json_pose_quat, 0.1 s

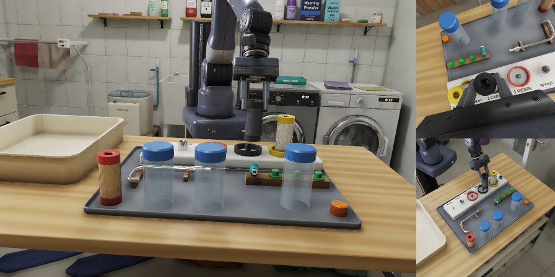R 585 -35 163, 45 -12 -89, -26 -97 0, 41. Camera 1370 -334 318, -93 22 -28, 22 98 3
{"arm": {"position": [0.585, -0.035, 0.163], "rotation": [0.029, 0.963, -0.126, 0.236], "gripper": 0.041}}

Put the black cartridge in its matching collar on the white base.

{"arm": {"position": [0.572, -0.039, 0.163], "rotation": [0.031, 0.964, -0.127, 0.233], "gripper": 0.031}}
